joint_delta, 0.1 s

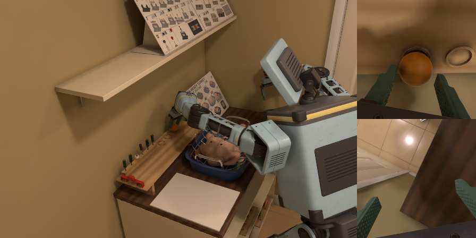R joints 127 17 -100 50 -73 110 -133, 593 -204 225, -27 -10 -96, 21 96 -16, 110. L joints 124 35 -113 51 -91 69 -137, 708 424 133, 29 23 -93, -44 90 9, 55. Torso joints 431. Base. Camera -855 936 1097, 82 -29 -49, -36 -93 -7

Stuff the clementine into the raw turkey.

L485494502481500487492500 B500500500
